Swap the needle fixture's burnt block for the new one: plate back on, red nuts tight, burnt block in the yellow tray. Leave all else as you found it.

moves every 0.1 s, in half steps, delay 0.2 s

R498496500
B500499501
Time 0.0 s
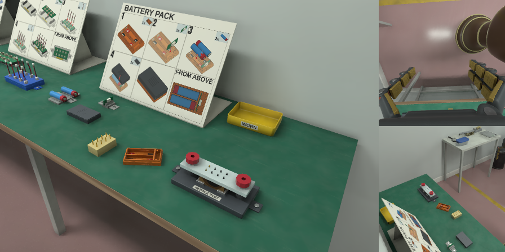C533 R396556292500600500417500556132e326419329

B499496503
B498492507
B496488511
B495484515
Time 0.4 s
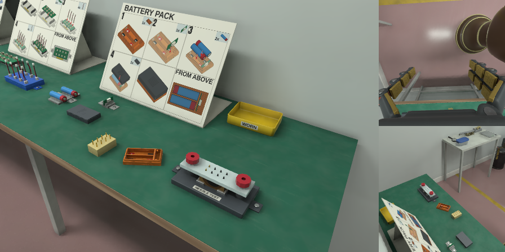C533 R398555292500600500417500555132e328419328

B495481518
R496498498 B494477521
B493473524
B492469528
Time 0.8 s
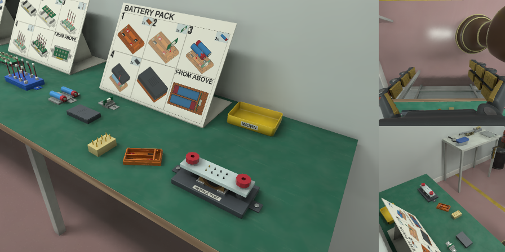C533 R406556291500600500414500551132e334419324

B491466531
B490463533
B490461536
B490458538
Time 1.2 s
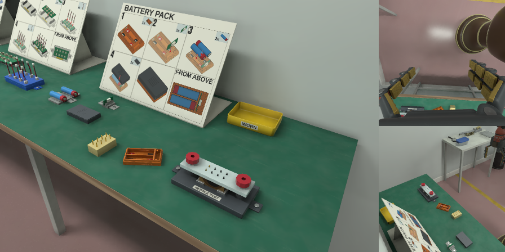C533 R420556292500600500410500543132e345419318

B489456540
B488454542
B488452543
B488450544
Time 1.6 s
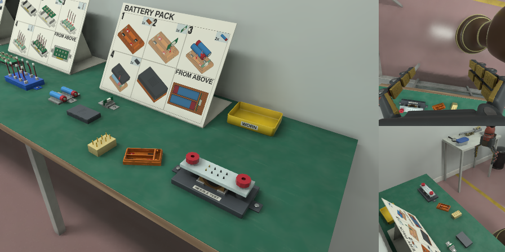C533 R438556294500600500405500532132e361419312

B487449546
B487449547
B487449547
B488449546
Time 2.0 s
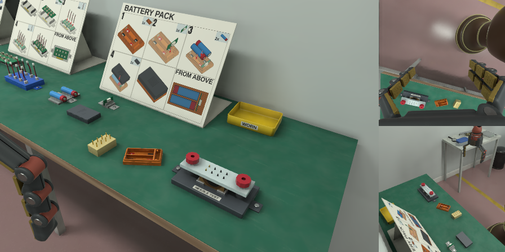C533 R458556299500600500402500519132e379419306

B488448546
B488449546
B487450545
B488451544
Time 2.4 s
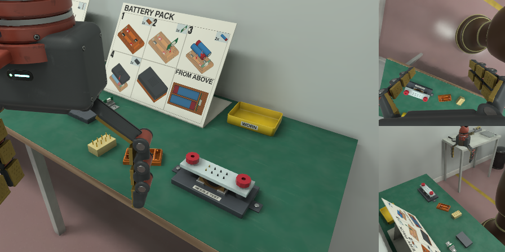C533 R478556308500600500400500506132e399419304

B488453543
B489455541
B489457539
B490459537
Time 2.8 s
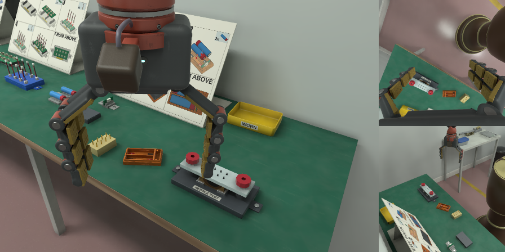C533 R495556318500600500400500493132e417418304

B490462535
B491465532
B492468529
B492471526
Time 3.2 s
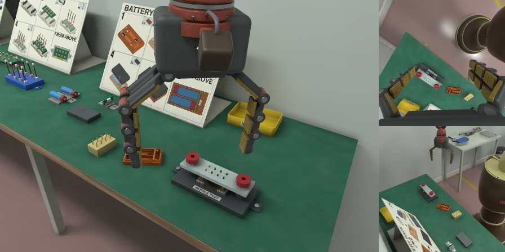C533 R508556327500600500402500483132e432418306

B493475523
B494479519
B495482516
B496486513
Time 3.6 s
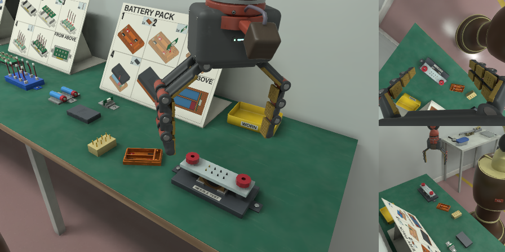C533 R516556335500600500403500476132e441418307

B498490509
B499494505
hold
hold
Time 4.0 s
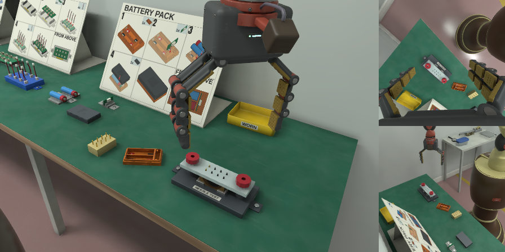C533 R520556338500600500404500473132e446418309

R500500500500516500460
R504504504500536500460
R509508507500564500460
R509512509500588500500
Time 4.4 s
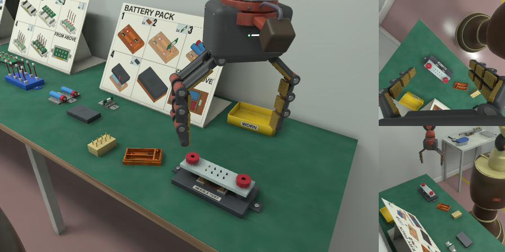C533 R520556339500600500401500485132e447419309

R509514511500602500460
R509514513500608498460
R509514513500610498460
R509516513502610500460
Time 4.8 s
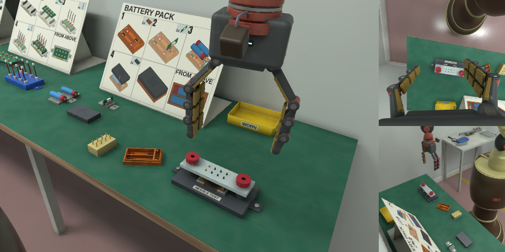C533 R522560341500600499416500554104e450421311

R511516513502610500460
R511514513500610500460
R511514513500610500466
R511514513500612498500
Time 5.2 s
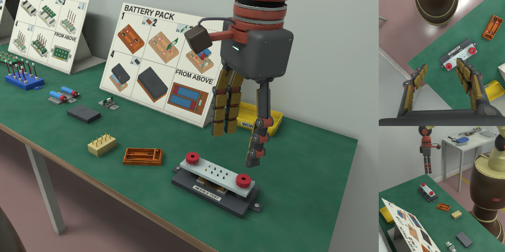C533 R525564345500600500482500598069e454424314

R509514513500612498500
R509514513502612500500
R511514513502612500500
R511516511500612500500
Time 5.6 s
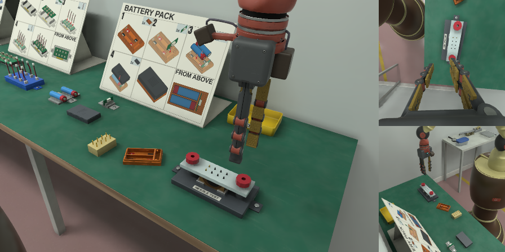C533 R527567348500600500560500580044e458427317

R511516513500610498500
R511514513500612498500
R509514513502612498500
R511514513502610500500
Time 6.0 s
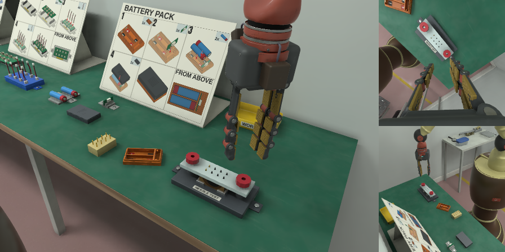C533 R530571351500600499599500511044e462430319

R511516511500606500500
R509518511500600500500
R505522510500576498500
R502524504500548498500
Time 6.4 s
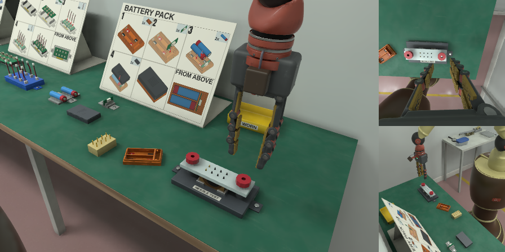C533 R533576355499600500578500438044e465434322

R500522500500524498500
R500514498
R500506498502500500500
hold
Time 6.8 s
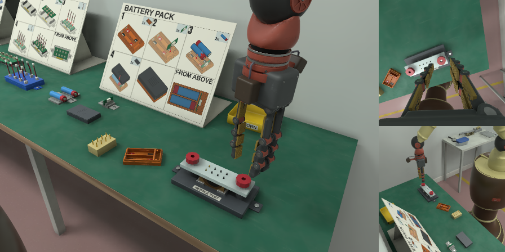C533 R533581356500600499562499421044e468436323

hold
R498496498
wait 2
R498494496
hold
R498494496
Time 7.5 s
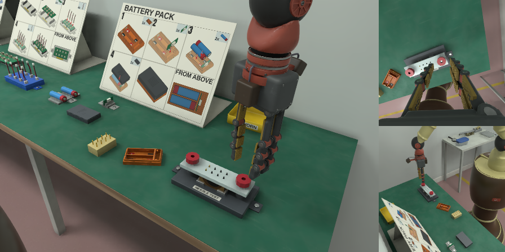C533 R533581356500600500562500422044e468436323

hold
hold
hold
R498504498
R498516500
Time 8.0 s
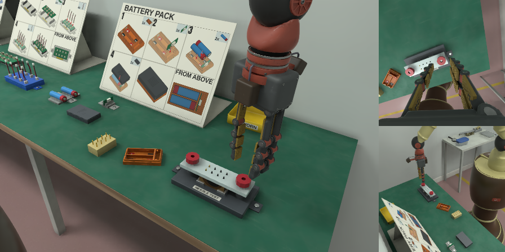C533 R533581355500600500562500422044e468436323

R498530500
R500538500
R500536498
R498528498
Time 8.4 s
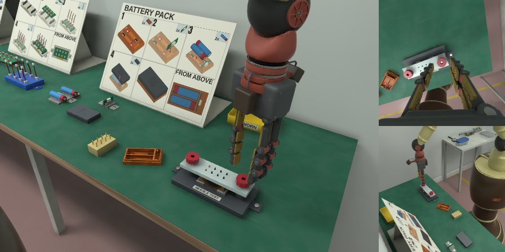C533 R533587356500600500562500422044e471440325

R498518496
R498508498
hold
R498498498
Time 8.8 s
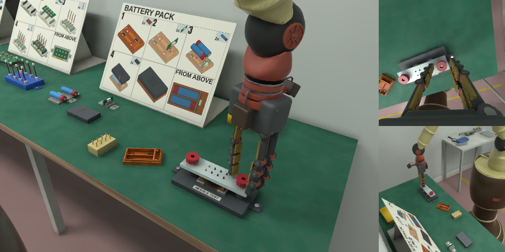C533 R533592356500600500562500422044e473442326

hold
hold
R498496498500500500478
R498498498
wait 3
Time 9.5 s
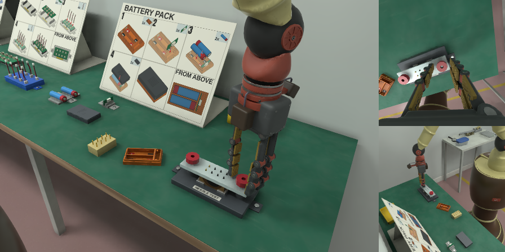C533 R533592356500600500562500422043e473443326

hold
hold
hold
hold
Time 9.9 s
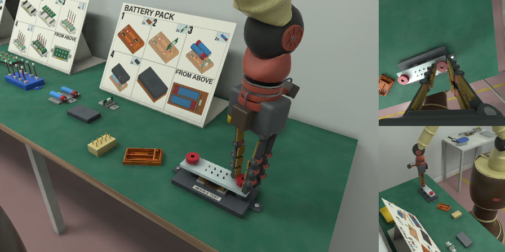C533 R533592356500600500562500422028e473443326

R500496498500500500493
R500496498500498500504
hold
R500496498500472500500
R500496498500428500500
R498496498500398500500
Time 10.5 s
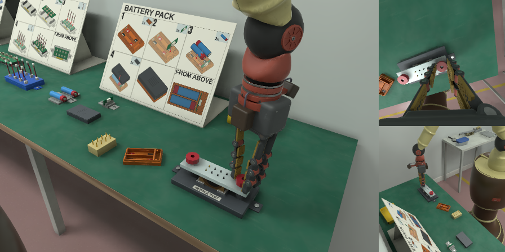C533 R533592356500600500564500423028e473443326

R498496498500388500500
R498496498502388500500
R498496498502388500500
R498496498500386500500
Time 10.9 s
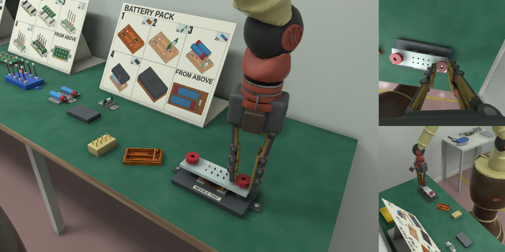C533 R533592356500600500599500486028e473443326

R498496498500386500500
R498496498500388500500
R498496498500388500500
R498496498500386500500
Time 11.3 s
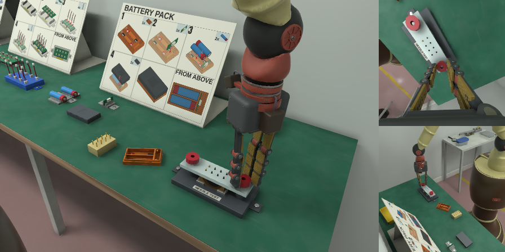C533 R533592356501600500577500563028e472443326

R498496496500386500500
R498496496500386502500
R498496496500388502500
R498496496500388500500
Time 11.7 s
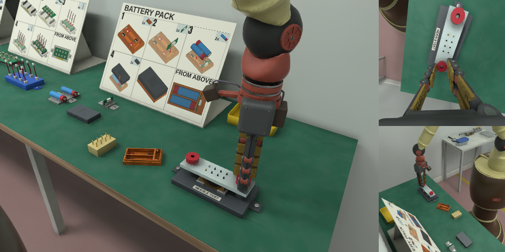C533 R533592356501600500505500600028e472443326

R498496496500386500500
R498496496500386500500
R498496496500388500500
R498496496500388500500
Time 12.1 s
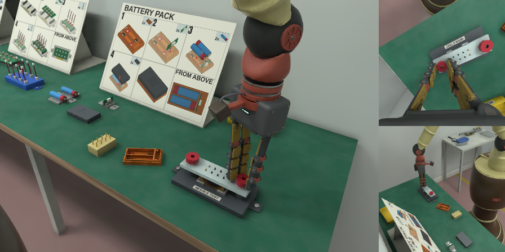C533 R533592356500600500430500571028e472443326

R498496496500386500500
R498496496500386500500
R498496496500388500500
R500496496500388500500
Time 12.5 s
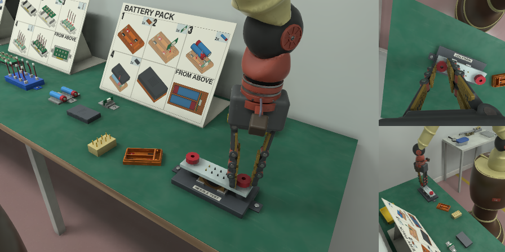C533 R533592356500600500400500496028e472443326

R500496496500386500500
R500496496500386500500
R500496496500388500500
R500496496500388500500
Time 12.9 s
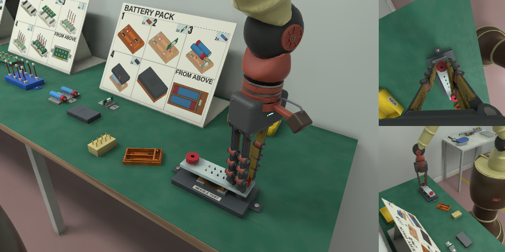C533 R533592356500600500435500424028e472443326

R500496498500386500500
R500496498500410498510
R500496498500452498509
hold
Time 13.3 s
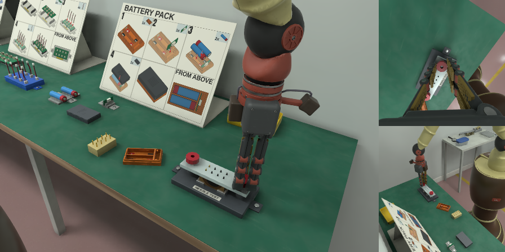C533 R533592356500600500511500401028e472443326

R500496498500498500500
hold
hold
hold
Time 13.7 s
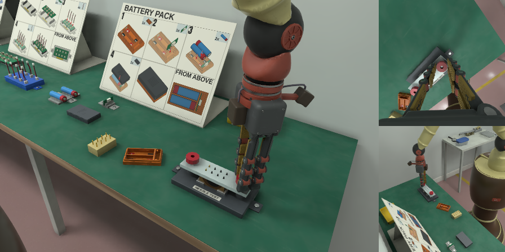C533 R533592356500600500524500403037e472443326

hold
hold
hold
R498496496500546500500
R498496496500592500500
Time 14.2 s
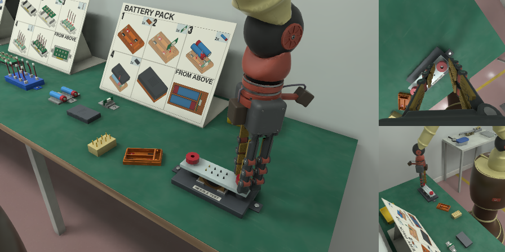C533 R533592356500600500523500403037e472443326

R498496498500612500500
R500498498500614500500
R500498498500614500500
R498496498500614500500
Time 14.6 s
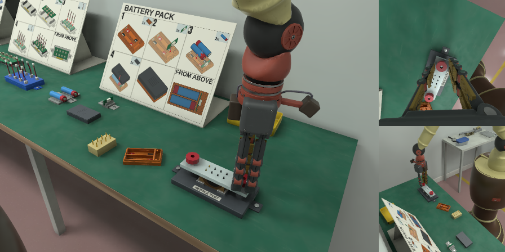C533 R533592356500600500461500408037e472443326

R498496498500614500500
R498496498500614500500
R500496498500614500500
R500496498500614498500
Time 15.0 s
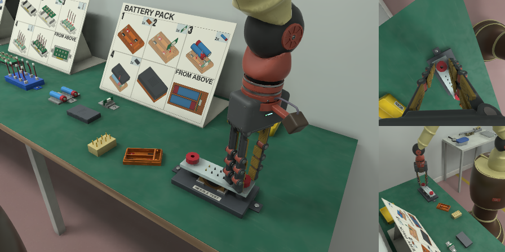C533 R533592356500600500405500467037e472443326

R500496496500614500500
R498496498500612500500
R498496498500612500500
R498498498500614500500
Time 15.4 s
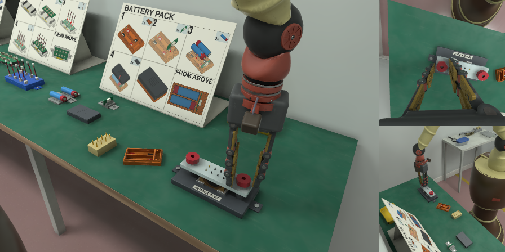C533 R533592356500600500413500549037e472443325

R500496498500614500500
R500496498500614500500
R498496498500614500500
R498498496500614500500
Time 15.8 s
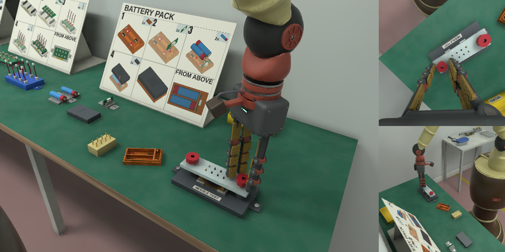C533 R533592356500600500477500597037e472443326

R498496498500612500500
R498496498500612500500
R498496498500614498500
R500498498500614498500
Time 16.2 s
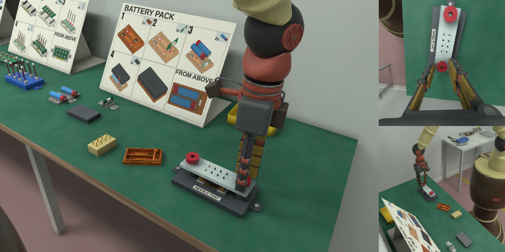C533 R533592356500600500557500582037e472443326

R500496498500614500500
R498496496500614500500
R498496498500614500500
R498498498500612498487
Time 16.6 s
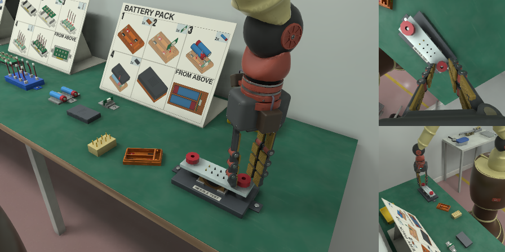C533 R533592356500600500599500513037e472443326

R500498498500612498500
R498496498502606500500
R498496498502566500500
R498496496500514500500
